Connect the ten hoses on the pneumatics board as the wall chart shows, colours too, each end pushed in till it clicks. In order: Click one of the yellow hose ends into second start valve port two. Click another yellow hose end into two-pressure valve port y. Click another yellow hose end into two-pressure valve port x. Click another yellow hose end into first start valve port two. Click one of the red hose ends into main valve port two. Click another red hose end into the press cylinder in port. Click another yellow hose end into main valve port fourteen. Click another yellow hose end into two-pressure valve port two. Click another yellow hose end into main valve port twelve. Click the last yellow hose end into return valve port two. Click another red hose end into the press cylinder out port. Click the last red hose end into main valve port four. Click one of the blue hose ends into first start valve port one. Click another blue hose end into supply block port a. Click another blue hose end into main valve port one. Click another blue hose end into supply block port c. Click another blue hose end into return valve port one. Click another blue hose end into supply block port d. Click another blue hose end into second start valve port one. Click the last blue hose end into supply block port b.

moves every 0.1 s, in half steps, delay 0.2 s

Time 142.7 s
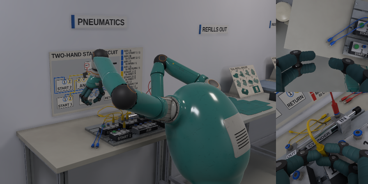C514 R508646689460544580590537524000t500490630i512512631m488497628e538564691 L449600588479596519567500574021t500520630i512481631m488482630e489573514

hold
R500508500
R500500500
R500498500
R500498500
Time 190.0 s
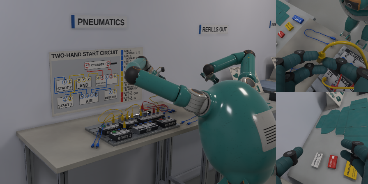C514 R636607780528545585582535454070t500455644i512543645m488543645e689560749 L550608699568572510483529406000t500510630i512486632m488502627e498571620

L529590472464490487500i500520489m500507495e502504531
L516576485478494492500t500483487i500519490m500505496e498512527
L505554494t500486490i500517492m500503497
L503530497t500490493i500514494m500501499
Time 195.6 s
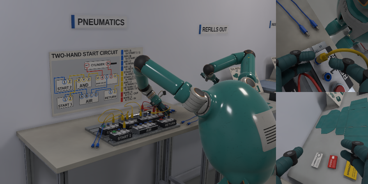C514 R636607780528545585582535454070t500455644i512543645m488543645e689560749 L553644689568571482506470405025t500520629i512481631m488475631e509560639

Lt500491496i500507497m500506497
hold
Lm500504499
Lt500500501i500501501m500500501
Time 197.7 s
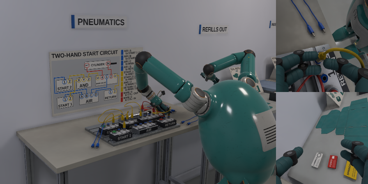C514 R636607780528545585582535454070t500455644i512543645m488543645e689560749 L553644689570571498526471408004t500510628i512486631m488494624e510554634

Lt500482487i500520489m500502501
Li500521489m500502500
L500502500
L500502497t500482486i500522488m500503499
L500502497
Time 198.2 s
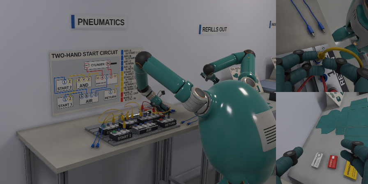C514 R636607780528545585582535454070t500455644i512543645m488543645e689560749 L553644689570571498526471408000t500509629i512485632m488498624e510554633

L500506497
L500510497
L500516497
L500520497
L500522497
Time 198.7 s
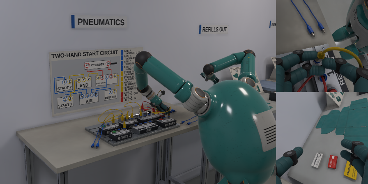C514 R636607780528545585582535454070t500455644i512543645m488543645e689560749 L553644689570571498526472408000t500508629i512484632m488498624e510554633

L500520497
L500518497
hold
hold
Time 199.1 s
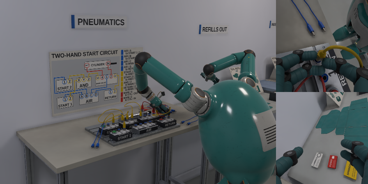C514 R636607780528545585582535454070t500455644i512543645m488543645e689560749 L553645689571571498526472407000t500508629i512484632m488498624e510555633

hold
hold
hold
hold
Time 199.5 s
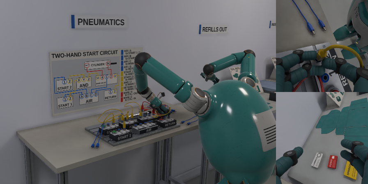C514 R636607780528545585582535454070t500455644i512543645m488543645e689560749 L553646689570571498526472408000t500508629i512484632m488498624e510556634

hold
hold
hold
hold
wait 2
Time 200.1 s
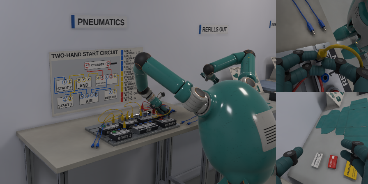C514 R636607780528545585582535454070t500455644i512543645m488543645e689560749 L553646689570571498526472408000t500508629i512484632m488498624e510556634

hold
hold
hold
hold
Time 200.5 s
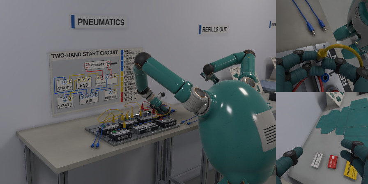C514 R636607780528545585582535454070t500455644i512543645m488543645e689560749 L553646689570571498526472408000t500508629i512485632m488498624e510556634

hold
L500500500t500483487i500520489
L500498500t500491493i500515492m500497502
L500496500t500504498i500504496m500489505
L502496501500500497500t500512501i500497498m500484506
L502494501501498490500t500513502i500496499m500485505
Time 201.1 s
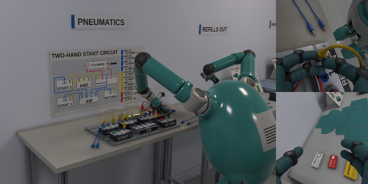C514 R636607780528545585582535454070t500455644i512543645m488543645e689560749 L553646689570571498526472408000t500508629i512485632m488498625e510556634

L500492500500498482500t500510501i500494500m500491502
L500492500500498476500t500503500i500497500m500497501
L500492503498496475500i500499500m500499500
L500492503498496475500
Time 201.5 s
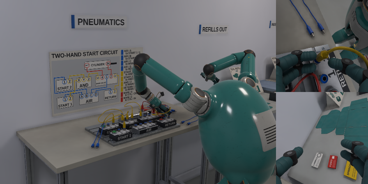C514 R636607780528545585582535454070t500455644i512543645m488543645e689560749 L553645689575566498524470408021t500520630i512482631m488482631e508558633

L502492501498498477500
hold
hold
hold
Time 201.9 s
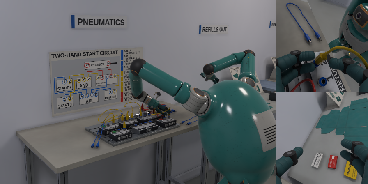C514 R636607780528545585582535454070t500455644i512543645m488543645e689560749 L554643689586552499520464409022t500520630i512481631m488481631e504564633

L500500500
Lm500501500
Lt500495500i500505500m500505500
hold
L503500500t500495500i500505500m500505500
Lt500497500i500505500m500505500
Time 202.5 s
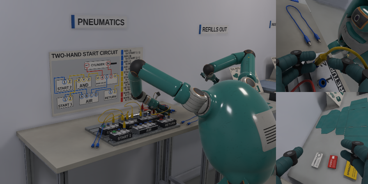C514 R636607780528545585582535454070t500455644i512543645m488543645e689560749 L554642689586550499520464409017t500518630i512483631m488483631e504565633

Lt500497500i500505500m500501500
Lt500502500i500505500
Li500505500m500500499
Lt500497497i500503498m500504498
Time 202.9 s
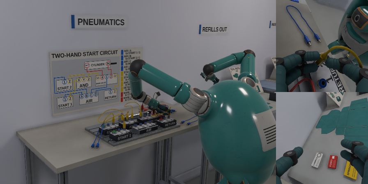C514 R636607780528545585582535454070t500455644i512543645m488543645e689560749 L554642689586551499520464409010t500514630i512488631m488486631e504565633

hold
Lt500495498
Lt500496499
hold
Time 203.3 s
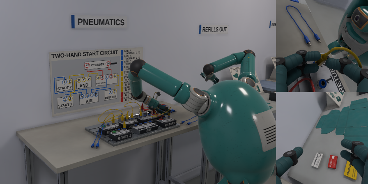C514 R636607780528545585582535454070t500455644i512543645m488543645e689560749 L554642689586550499520464409009t500515629i512490631m488487630e504565633

L500502500
hold
hold
hold
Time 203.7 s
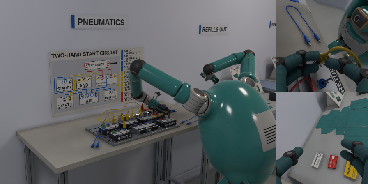C514 R636607780528545585582535454070t500455644i512543645m488543645e689560749 L554642689586550499520464409009t500514629i512489631m488488630e504565633

Lt500497498
Lt500500499i500499499m500499500
Lt500504500i500494500m500496501
Lt500505500i500493500m500494501
Lm500494501
hold
Lm500497500
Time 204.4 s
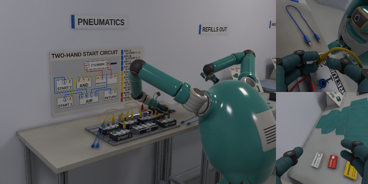C514 R636607780528545585582535454070t500455644i512543645m488543645e689560749 L554642689586550499520464409015t500517629i512485630m488485630e504565633

hold
Lm500499500
hold
L500500500500498506500m500501500
L501502498500494518500
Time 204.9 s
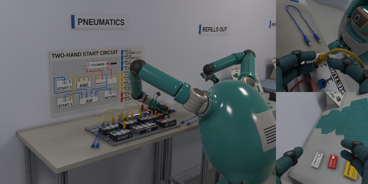C514 R636607780528545585582535454070t500455644i512543645m488543645e689560749 L554642689586550499520464409021t500519629i512482631m488480631e504565633

L501502498499492528500
L501502498499494528500m500501500e528452498
L500502500499496520500
L502502501499498510500
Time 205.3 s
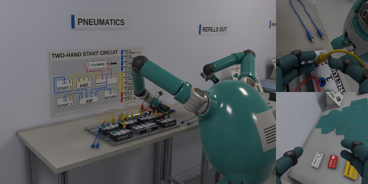C514 R636607780528545585582535454070t500455644i512543645m488543645e689560749 L554643689580560502527467410021t500519629i512482631m488481630e506560631

L500502500
hold
hold
hold
Lt500495500i500505500m500505500
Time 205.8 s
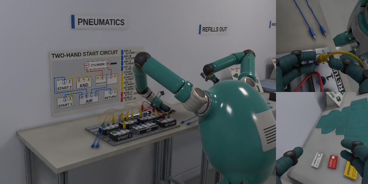C514 R636607780528545585582535454070t500455644i512543645m488543645e689560749 L554644689574568503532469410020t500519629i512482631m488481630e509555631

hold
Li500505500m500505500
Lt500497500i500505500m500505500
Lt500497500i500505500m500505500
Lt500502500i500505500m500499500
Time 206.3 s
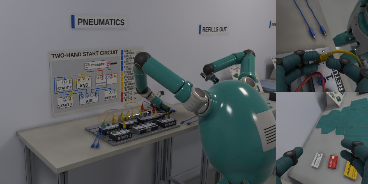C514 R636607780528545585582535454070t500455644i512543645m488543645e689560749 L554644689574568503532469410011t500515629i512487631m488486630e509555631

Lt500497498i500503498m500503498
Lt500489493i500509494m500510495
Lt500485491i500512493m500512494
Lt500488493i500511494m500510496
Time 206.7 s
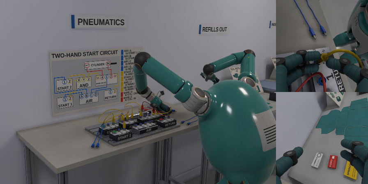C514 R636607780528545585582535454070t500455644i512543645m488543645e689560749 L554644689574568503532469410008t500514629i512489631m488488630e509555631

Lt500486491i500513493m500511495
Lt500489493i500513493m500504499
Lt500491495i500512495m500500502
Lt500490494i500513494m500500502
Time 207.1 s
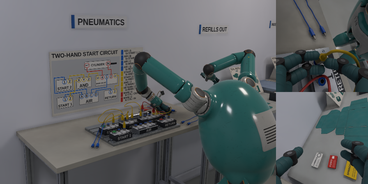C514 R636607780528545585582535454070t500455644i512543645m488543645e689560749 L554643689574568503532469410001t500511629i512488632m488499625e509555631

Lt500488492i500515492m500502499
Lt500486490i500517491m500504497
Lt500483488i500519489m500506496
Lt500482486i500521488m500506496
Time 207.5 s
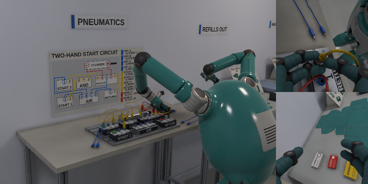C514 R636607780528545585582535454070t500455644i512543645m488543645e689560749 L554643689574568503532469410000t500511629i512488632m488499626e509555631

L497502500t500481486i500522487m500507496
hold
Lt500481485i500523486
hold
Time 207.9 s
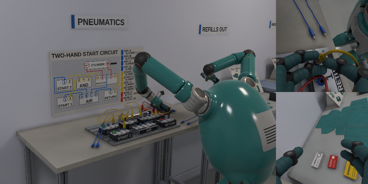C514 R636607780528545585582535454070t500455644i512543645m488543645e689560749 L554643689574567503532469410000t500510630i512487633m488501626e509555631

hold
hold
L499508502
L499512502
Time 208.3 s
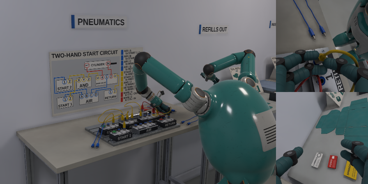C514 R636607780528545585582535454070t500455644i512543645m488543645e689560749 L554643689574567503532469410000t500510630i512487633m488502626e509555631

L497518500
L497522500
L496524502
L494526500
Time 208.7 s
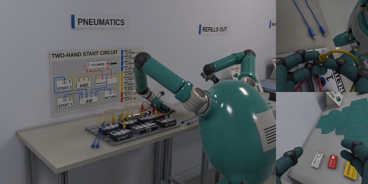C514 R636607780528545585582535454070t500455644i512543645m488543645e689560749 L554644689574567503531469410000t500509629i512488632m488502626e509555632

L494526500499500502500
hold
hold
hold
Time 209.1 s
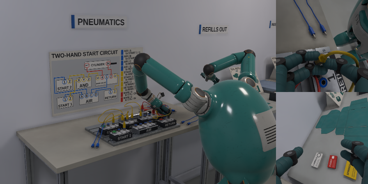C514 R636607780528545585582535454070t500455644i512543645m488543645e689560749 L554646689574567503531469410000t500509628i512489631m488502626e508557633

L494506500
L494498500
L496498502
L496498502
hold
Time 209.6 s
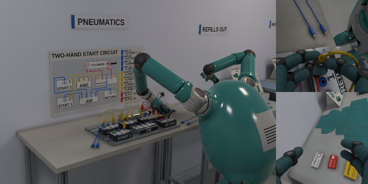C514 R636607780528545585582535454070t500455644i512543645m488543645e689560749 L554646689574567502531469410000t500509629i512489632m488502626e509556632

hold
L499498502500500497500t500484488i500520488m500504497
L500498500500502494500t500494495i500510493m500494501
L499494502t500507501i500498498m500485504
L497492500t500511501i500493498m500485504
L493486499500506500500t500512501i500493498m500485504
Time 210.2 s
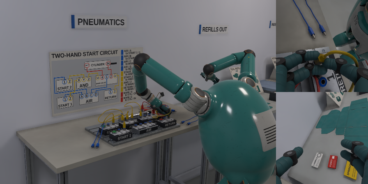C514 R636607780528545585582535454070t500455644i512543645m488543645e689560749 L554645689575566502530468410000t500509629i512488632m488502626e508557633

L487482500500514500500m500488502
L475472502501524498500t500505500i500498500m500493501
L463458503501532498500m500498500e498508509
L452442501502536501500e496510507
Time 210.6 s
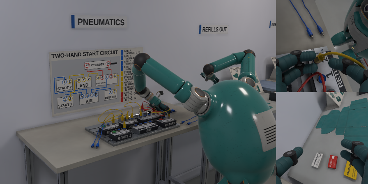C514 R636607780528545585582535454070t500455644i512543645m488543645e689560749 L552642689576565498525468409021t500520630i512481630m488484630e509556633

L445434500502536501500i500501500e495512509
L443430502500536500500t500500501e500510518
L446434501501536498500t500498500e506506526
L469462500498522499500t500497500
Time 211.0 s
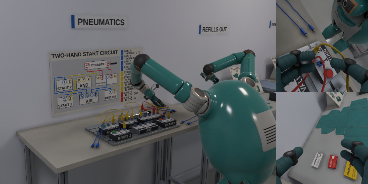C514 R636607780528545585582535454070t500455644i512543645m488543645e689560749 L543631689573566480502469405024t500523629i512481630m488481631e508558635

L490488499498508499500
hold
L500500500500500500500
hold
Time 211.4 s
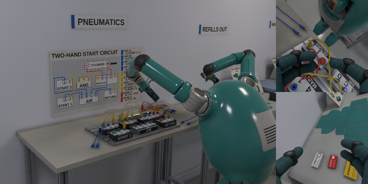C514 R636607780528545585582535454070t500455644i512543645m488543645e689560749 L535622689569565468486469406022t500521630i512482630m488482631e509559638

hold
hold
hold
hold
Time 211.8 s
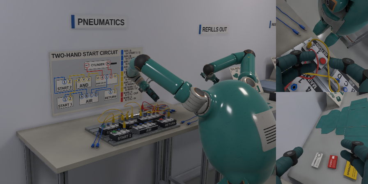C514 R636607780528545585582535454070t500455644i512543645m488543645e689560749 L535622689569565468485469406021t500520630i512482630m488482631e509559638

L494488495507504501500
L486478488514510502500
L479474482522518505500
L474476478527524505500e490494460
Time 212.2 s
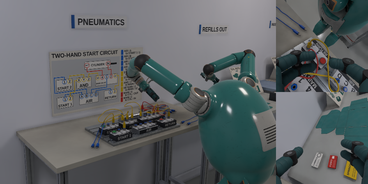C514 R636607780528545585582535454070t500455644i512543645m488543645e689560749 L535621689568566469484471406021t500520630i512482630m488482631e509558637

L468476476533530507500e483502452
L462478470538536508500
L459476468538540508500
L458476466539542510500e484510445
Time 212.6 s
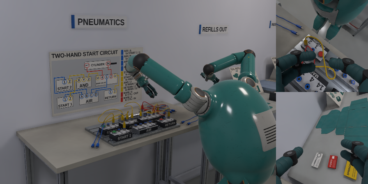C514 R636607780528545585582535454070t500455644i512543645m488543645e689560749 L529616684560575472469489406021t500520630i512482630m488482631e507557629

L458478466536544513500e484514442
L455480464534546513500
L456480465532548514500
L456480465531548513500
